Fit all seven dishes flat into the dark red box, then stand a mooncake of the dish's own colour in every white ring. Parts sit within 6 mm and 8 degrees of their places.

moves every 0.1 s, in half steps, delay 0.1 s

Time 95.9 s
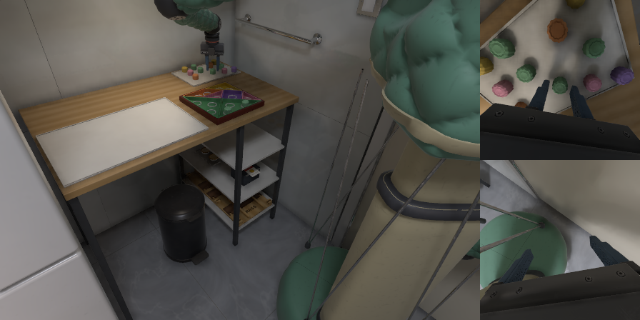C538 R691742409500592540600501499110e702585323 L471633602500600500600500495041e454535485

hold
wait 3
L503496499500500500496
hold
L503482499
L501460498e491480499
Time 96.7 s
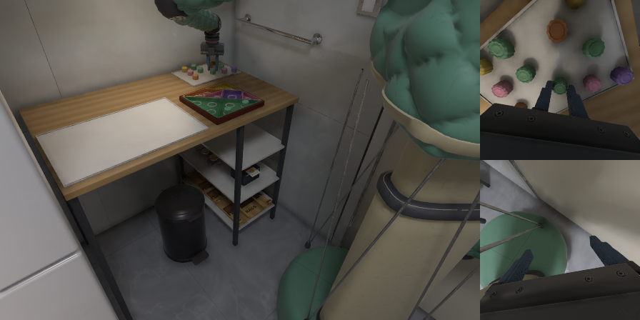C538 R691742409500592540600501499110e702585323 L471633603500600500600500495028e454535485

L504446486
L512444465
L518458434
L526476406
L532492384
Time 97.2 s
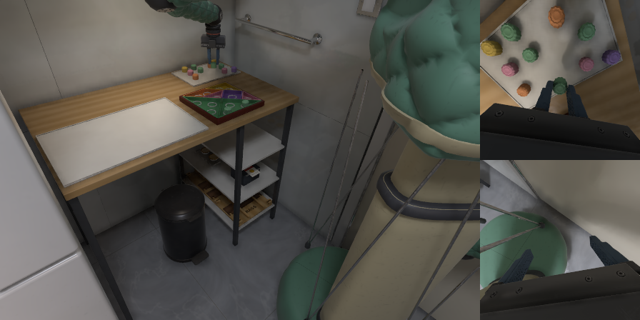C538 R691742409500592540600501499110e702585323 L473622594500600500600500495027e448529478

L536498370e453470414
L539498365e456464413
L539498365e461464416
L539500360e464460416
L539498360
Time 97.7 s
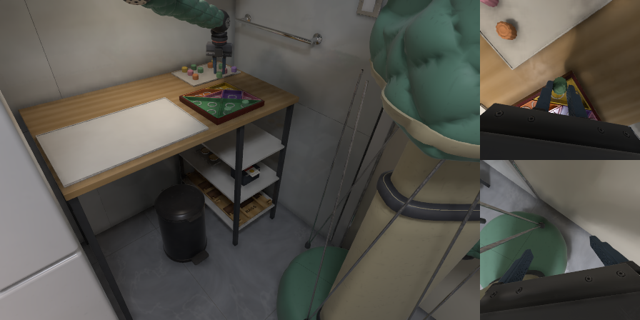C538 R691742409500592540600501499110e702585323 L483622560499600500600501495027e436521456

L538498362
L537500364
L534498369
L531496381
L528506407
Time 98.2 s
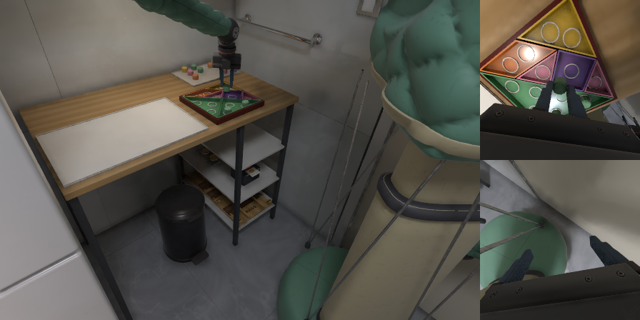C538 R691742409500592540600501499110e703585323 L492622526500600500600501495027e429510436

L521520433
L514522462
L505512484
hold
hold
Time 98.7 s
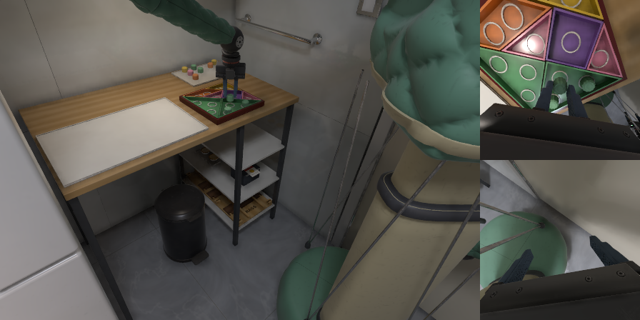C538 R691742409500592540600501499110e703585323 L495626513500600500600500495027e428507429

hold
hold
L503512499
L503526499
L501526498
L500518500
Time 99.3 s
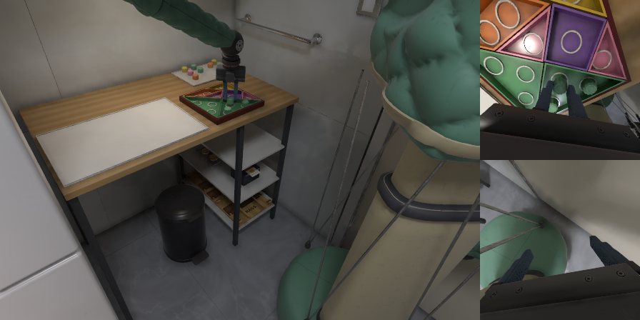C538 R691742409500592540600501499110e703585323 L496630513500600500600500495027e429508430

L502510501
L503506499
hold
hold
hold
L501498498500500500513
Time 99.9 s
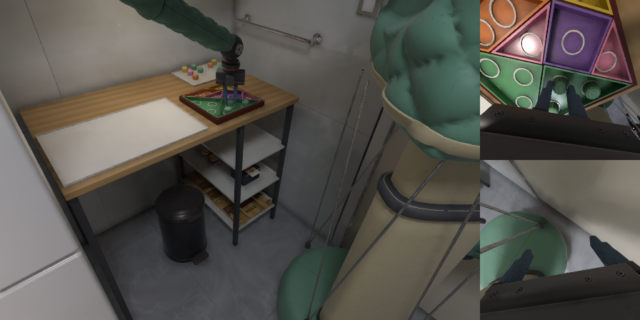C538 R691742409500592540600501499110e703585323 L495632514500600500600500495027e429510432

hold
hold
hold
L503484499
L502462501
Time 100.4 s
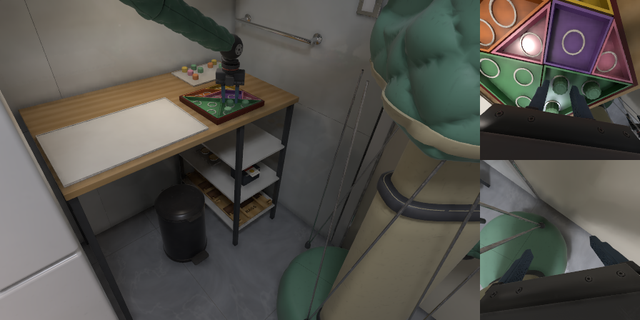C538 R691742409500592540600501499110e703585323 L495632514500600500600500495040e429510432

L496452514
L486460536
L474476564
L464488588
L457494607e509522547
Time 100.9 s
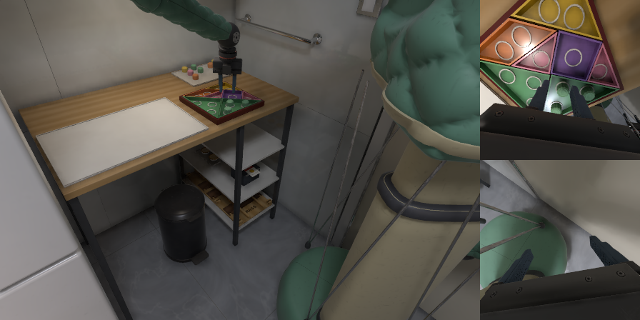C538 R691742409500592540600501499110e703585323 L491624523500600500600500495040e429508432

L452498616
L451498617
L451498617
L452494616
L451494617
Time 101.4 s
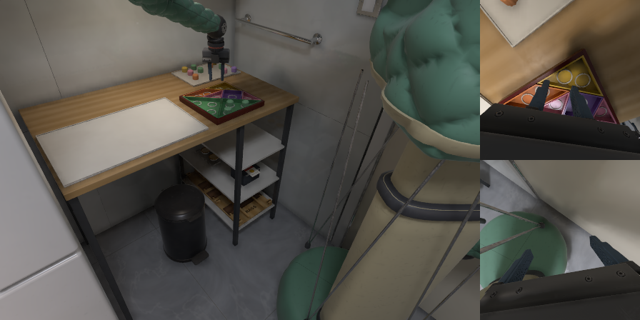C538 R691742409500592540600501499110e703585323 L478624553500600499600500495040e433516446

L449496616e530530574
L452496616e534528576
L450496619e540530582
L451498617e546534583
L452494611e549528585
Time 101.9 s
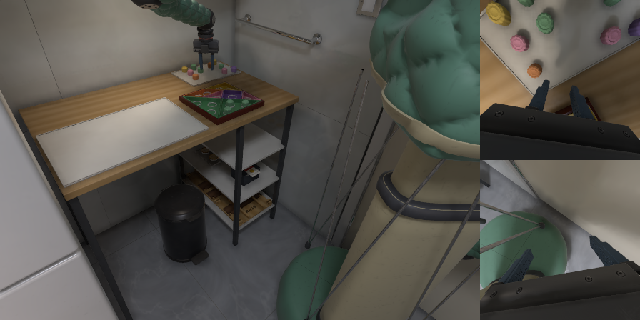C538 R691742409500592540600501499110e702585323 L464624584501600499600499495040e441525466

L459496596e549522578
L467498578
L477502554
L487502530
L495500509
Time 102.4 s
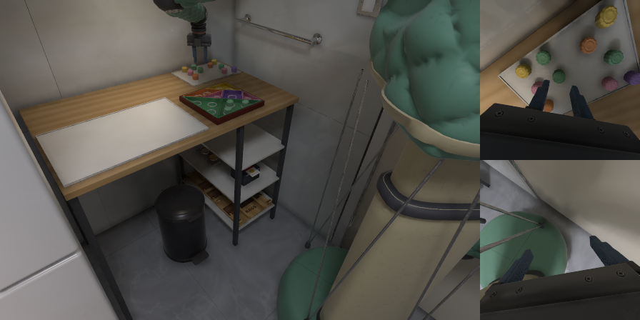C538 R691742409500592540600501499110e702585323 L455625605501600499600499495040e452530485

hold
hold
hold
hold
L504514498
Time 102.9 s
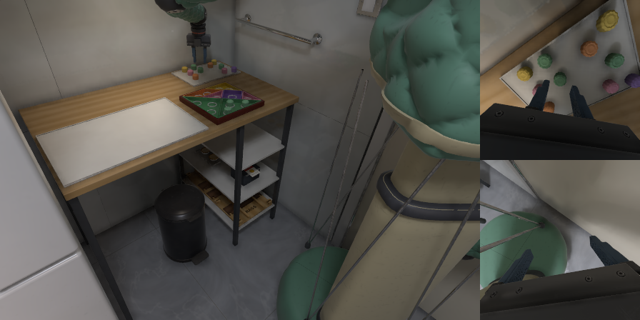C538 R691742409500592540600501499110e702585323 L455625606500600500600500495040e453531486

L504530498
L504534498
L501524498
L499514497
L501506498
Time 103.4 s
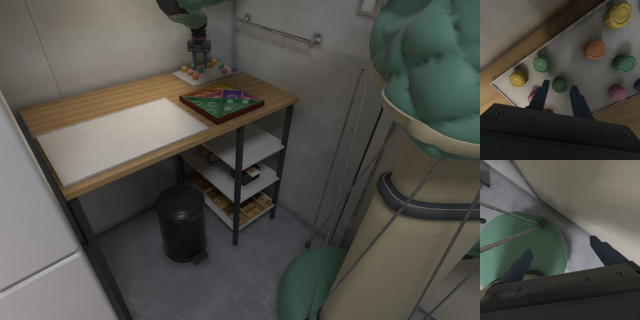C538 R691742409500592540600501499110e702585323 L455632606500600500600500495040e455534487

hold
L504498498
hold
hold
L501496498500500500490
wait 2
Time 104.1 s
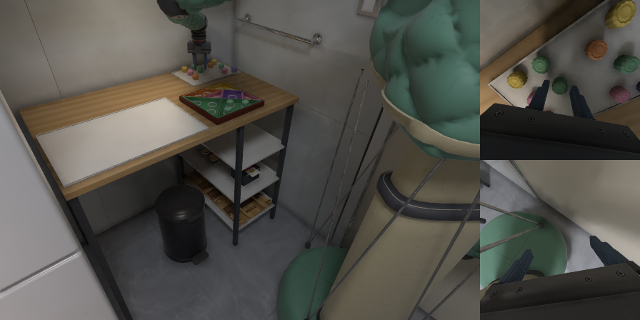C538 R691742409500592540600501499110e702585323 L455633606500600500600500495040e455535488

hold
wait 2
L502494497502500501496
hold
L501484498
L503462499
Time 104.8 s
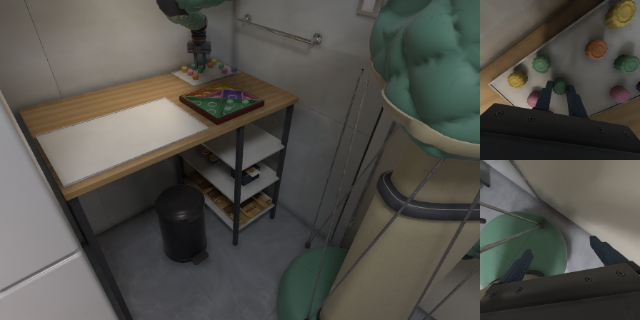C538 R691742409500592540600501499110e702585323 L455633606500600500600500495028e455535487

L504444486
L508444463e467466469
L514456434e457470444
L521476403e448472423
L525492375e446472407
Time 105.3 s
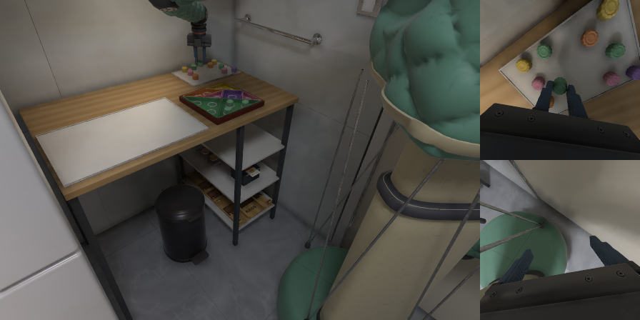C538 R691742409500592540600501499110e702585323 L456623599499600501600501495028e448528479

L528498363e447466398
L530498357e451460399
L532498356
L533496354
L532498356
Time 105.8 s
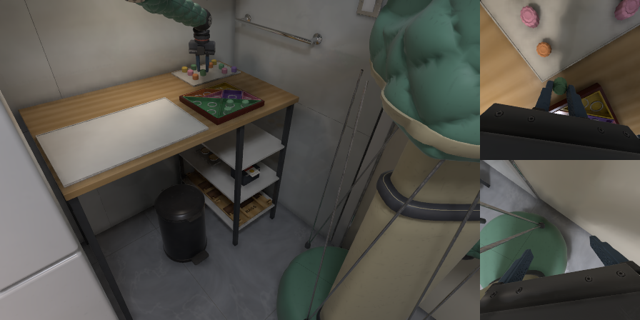C538 R691742409500592540600501499110e703585323 L462622569499600501600501495028e434518453

L531500355
L531498355
L530498357
L530498357
L529498361
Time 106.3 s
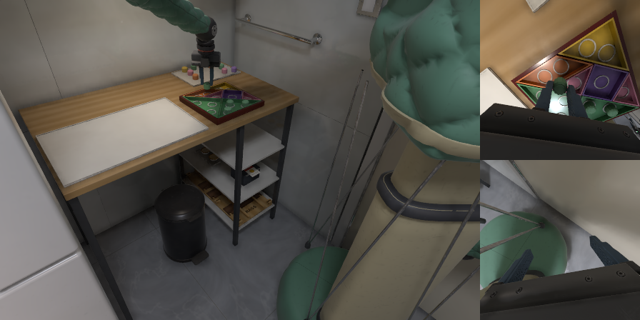C538 R691742409500592540600501499110e703585323 L470622532499600501600501495028e428504429

L527498376
L522506401
L516520430
L510522460
L504512486
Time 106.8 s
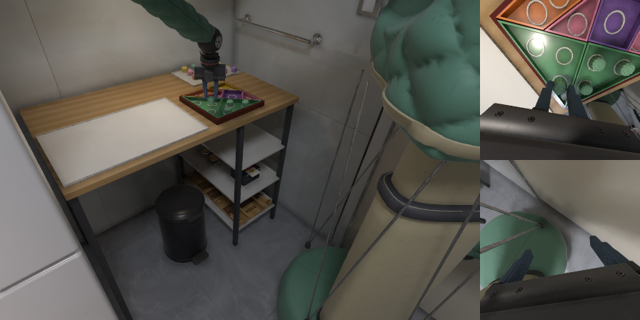C538 R691742409500592540600501499110e703585323 L477623501500600501600501495028e427492415

L502502497498500499500
hold
hold
L502510501
L502524501
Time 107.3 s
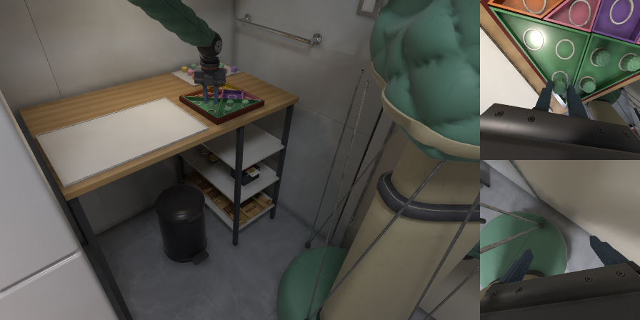C538 R691742409500592540600501499110e703585323 L477626498500600500600500495028e427492415

L503526499
L502520501
L502512501
L503506499
hold
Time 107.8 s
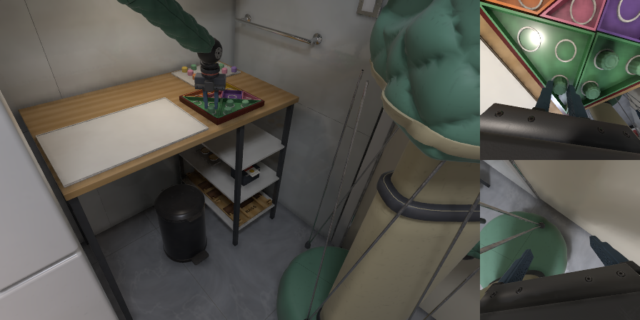C538 R691742409500592540600501499110e703585323 L477632498500600500600500495028e427495417

hold
hold
L500498500500500500513
hold
hold
L503498499
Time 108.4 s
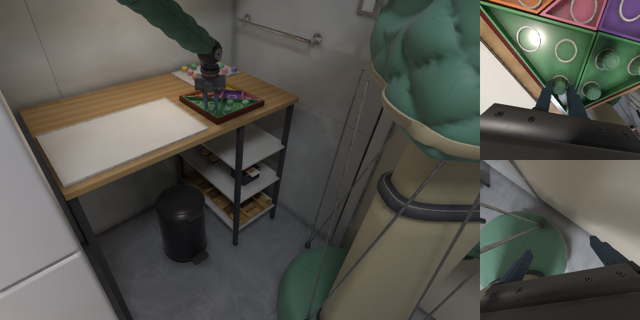C538 R691742409500592540600501499110e703585323 L477632498500600500600500495032e427496417

hold
hold
L502484501
L502462501
L503452518
L505460543
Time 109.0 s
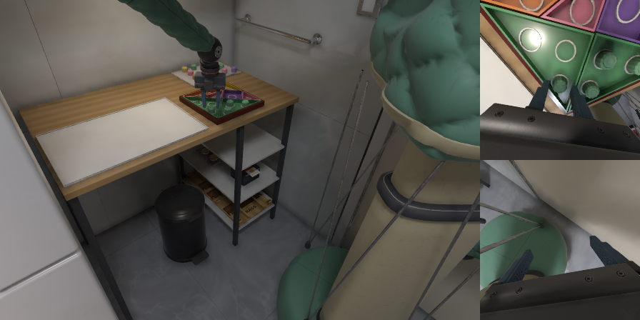C538 R691742409500592540600501499110e703585323 L477631498500600500600500495041e427494416

L506476576
L505490605
L506498627
L506498634e512562582
L508496642
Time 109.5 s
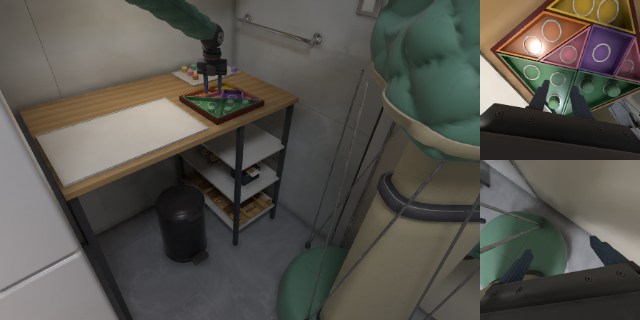C538 R691742409500592540600501499110e703585323 L478624515500600500600500495041e428503425

L507494644
L510498643
L507498637
L506496634e538546597
L506496634
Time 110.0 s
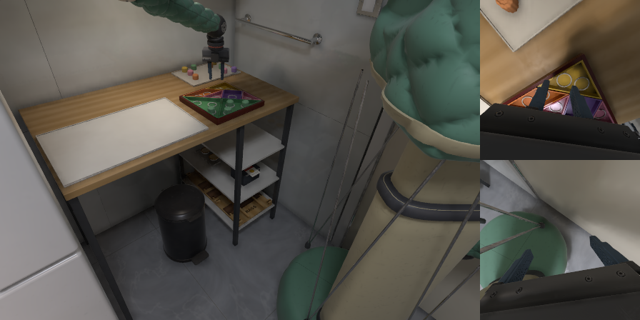C538 R691742409500592540600501499110e703585323 L479624556501600499600499495041e434519450

L508494640
L508498635
L507496637e564536608
L505496636e570528609
L505496629e575524605
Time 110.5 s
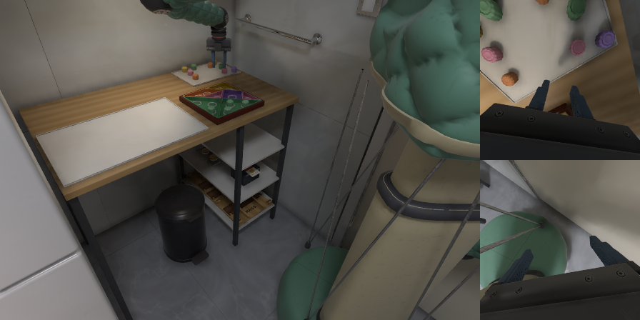C538 R691742409500592540600501499110e702585323 L480624589501600499600499495041e448530478

L506496615
L504498591
L503502562
L502504536
hold
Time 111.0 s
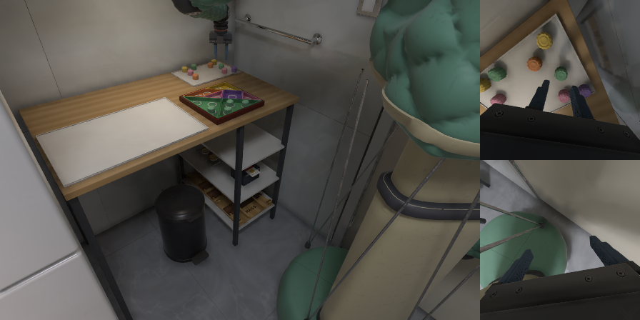C538 R691742409500592540600501499110e702585323 L481624619501600499600499495041e465535500

hold
hold
hold
L503514499
L503528499
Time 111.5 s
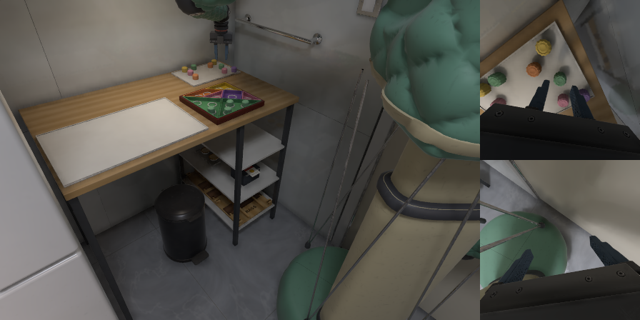C538 R691742409500592540600501499110e702585323 L481625622500600500600500495041e466535501

L502532497
L501526498
L503516499
L503508499
hold
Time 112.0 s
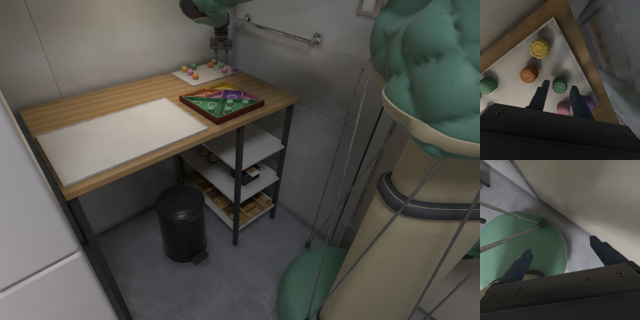C538 R691742409500592540600501499110e702585323 L481633622500600500600500495041e469539502

hold
L502496497
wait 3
L501496498500500500490
hold
hold
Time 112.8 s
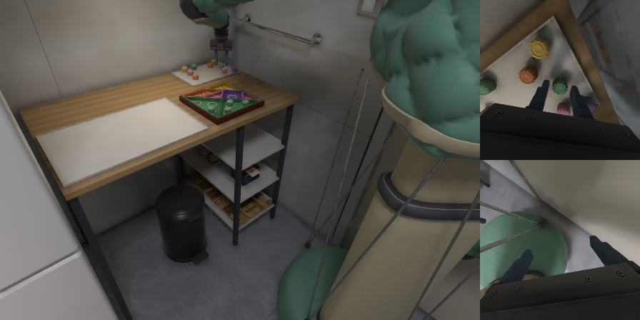C538 R691742409500592540600501499110e702585323 L481633622500600500600500495032e469539502

hold
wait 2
L502494497502500501496
hold
L501484498
L503462499e495482504
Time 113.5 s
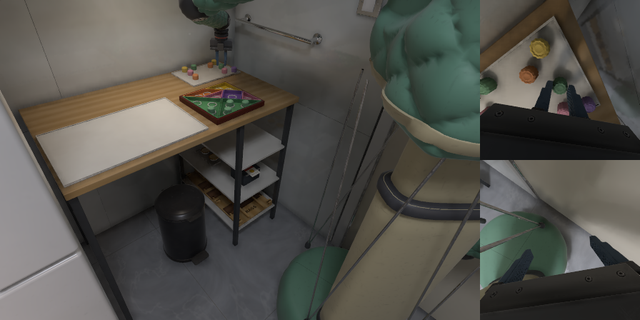C538 R691742409500592540600501499110e702585323 L481633622500600501600500495028e468539502

L501446487
L501442463
L499458432
L497476403
L496492379e429478411
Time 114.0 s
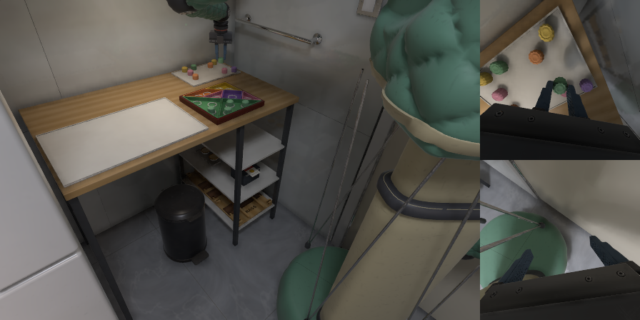C538 R691742409500592540600501499110e702584323 L481622612500600501600500495027e460533495

L496498367
L497498361
L498498359
L496498355
L496498355e451456399
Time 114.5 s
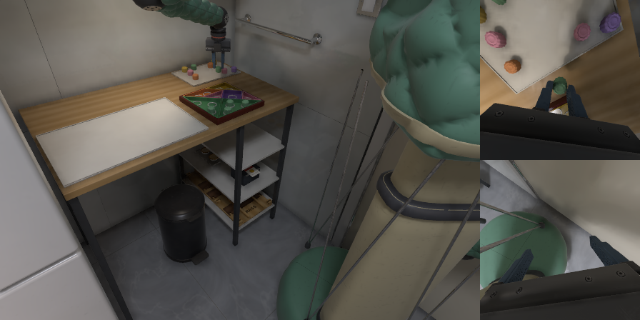C538 R691742409500592540600501499110e702585323 L479622578500600501600501495027e442526468

L496496355e456448402
L496496355e462446400
L496498358e469446404
L495498357e473440405
L497498365
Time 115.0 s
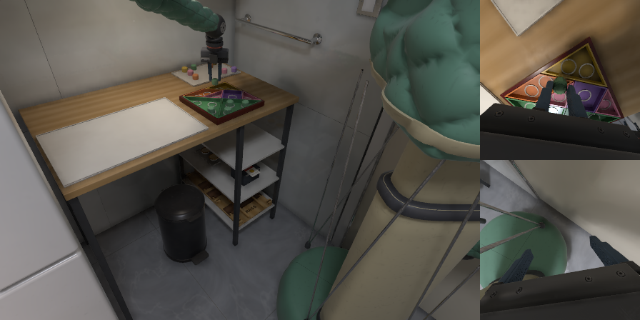C538 R691742409500592540600501499110e703585323 L478622540500600501600501495027e431513441

L497498380
L497506403
L498520433
L500522461
L503512483
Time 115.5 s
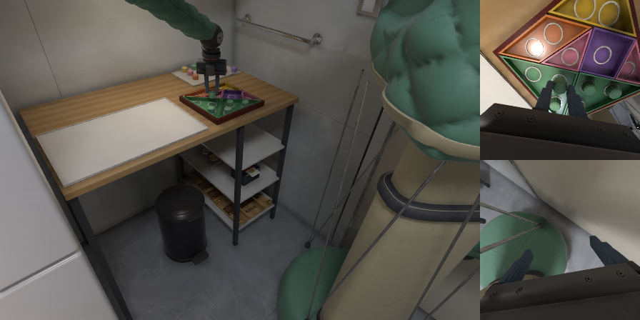C538 R691742409500592540600501499110e703585323 L477625515500600501600500495027e427501424

hold
hold
hold
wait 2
L502498501
hold
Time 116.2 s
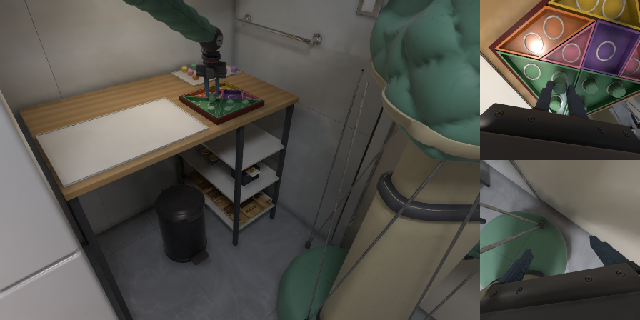C538 R691742409500592540600501499110e703585323 L477626514500600501600500495027e427500423

hold
hold
L501512498
L501524498
L502524497
L501518498
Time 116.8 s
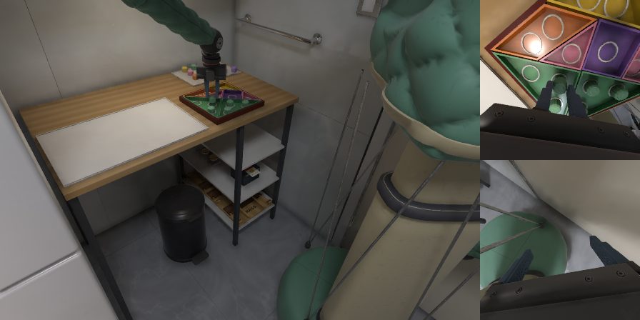C538 R691742409500592540600501499110e703585323 L477629514500600501600500495027e427502424

L501512498
L503506499
L503500499
hold
hold
L503500499498500499513
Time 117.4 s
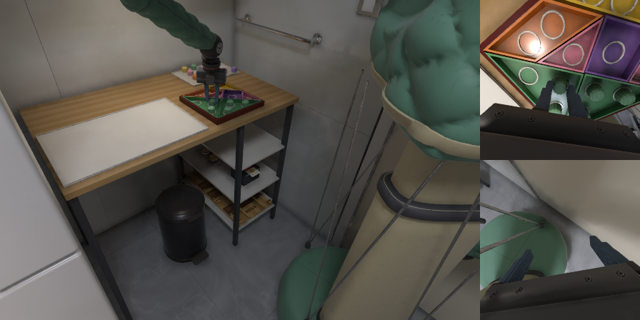C538 R691742409500592540600501499110e703585323 L477632514500600501600500495027e428503425

hold
hold
hold
L501484498
L502462501
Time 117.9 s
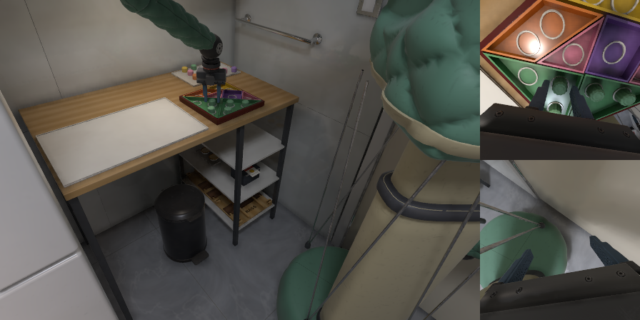C538 R691742409500592540600501499110e703585323 L477633514501600500600499495040e428504426

L497450517502496501500
L490458540501490503500
L479476567499484502500
L471490595500478500500
L466496615500474500500
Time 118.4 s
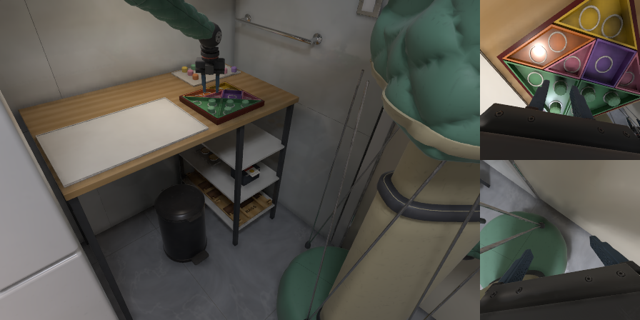C538 R691742409500592540600501499110e703585323 L475624522499600500600501502040e428503427

L464498627500472500500e516546575
L464498627500472500500
L462494631502472501500
L463496625502472501500
L463496625501470503500
